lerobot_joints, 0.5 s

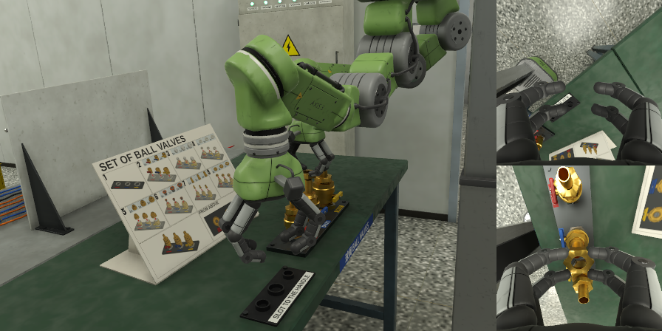R joints -52 -32 80 51 137 124 -165, 305 93 145, 0 -1 -100, 99 -10 0, 25, tips 18 -22 131, 18 20 131, -18 20 131, -18 -21 131. L joints 83 -4 62 54 120 148 -96, 134 642 220, 0 0 -100, 67 74 0, 37, tips 19 27 130, 18 -26 131, -18 -26 130, -18 26 131. Torso joints 847. Base. Camera -140 1168 532, 48 -83 -29, -87 -48 -8
{"right_j1.pos": -52.5, "right_j2.pos": -32.1, "right_j3.pos": 79.7, "right_j4.pos": 51.4, "right_j5.pos": 136.5, "right_j6.pos": 123.5, "right_j7.pos": -164.6, "right_grip.pos": 20, "right_thumb_x.pos": 18.1, "right_thumb_y.pos": -21.7, "right_thumb_z.pos": 130.5, "right_index_x.pos": 18.4, "right_index_y.pos": 19.6, "right_index_z.pos": 130.6, "right_middle_x.pos": -18.4, "right_middle_y.pos": 19.5, "right_middle_z.pos": 130.7, "right_ring_x.pos": -18.4, "right_ring_y.pos": -20.7, "right_ring_z.pos": 130.8, "left_j1.pos": 83.2, "left_j2.pos": -3.9, "left_j3.pos": 62.5, "left_j4.pos": 54.0, "left_j5.pos": 119.8, "left_j6.pos": 148.1, "left_j7.pos": -95.7, "left_grip.pos": 29, "left_thumb_x.pos": 18.7, "left_thumb_y.pos": 26.5, "left_thumb_z.pos": 130.4, "left_index_x.pos": 18.4, "left_index_y.pos": -26.4, "left_index_z.pos": 130.6, "left_middle_x.pos": -18.4, "left_middle_y.pos": -26.2, "left_middle_z.pos": 130.1, "left_ring_x.pos": -18.4, "left_ring_y.pos": 26.4, "left_ring_z.pos": 130.8, "t1.pos": 847.3, "forward.pos": 0.0, "left.pos": 0.0, "turn_left.pos": 0.0}

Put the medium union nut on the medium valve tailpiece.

{"right_j1.pos": -53.0, "right_j2.pos": -31.1, "right_j3.pos": 78.7, "right_j4.pos": 51.2, "right_j5.pos": 137.8, "right_j6.pos": 122.6, "right_j7.pos": -164.4, "right_grip.pos": 8, "right_thumb_x.pos": 18.1, "right_thumb_y.pos": -16.7, "right_thumb_z.pos": 127.5, "right_index_x.pos": 18.4, "right_index_y.pos": 10.6, "right_index_z.pos": 126.6, "right_middle_x.pos": -18.4, "right_middle_y.pos": 10.5, "right_middle_z.pos": 126.7, "right_ring_x.pos": -18.4, "right_ring_y.pos": -9.8, "right_ring_z.pos": 125.8, "left_j1.pos": 83.2, "left_j2.pos": -3.8, "left_j3.pos": 62.4, "left_j4.pos": 54.0, "left_j5.pos": 119.8, "left_j6.pos": 148.2, "left_j7.pos": -95.7, "left_grip.pos": 29, "left_thumb_x.pos": 18.7, "left_thumb_y.pos": 25.7, "left_thumb_z.pos": 130.1, "left_index_x.pos": 18.4, "left_index_y.pos": -26.5, "left_index_z.pos": 130.6, "left_middle_x.pos": -18.4, "left_middle_y.pos": -26.3, "left_middle_z.pos": 130.0, "left_ring_x.pos": -18.4, "left_ring_y.pos": 26.1, "left_ring_z.pos": 130.7, "t1.pos": 847.3, "forward.pos": 0.1, "left.pos": -0.1, "turn_left.pos": 0.0}
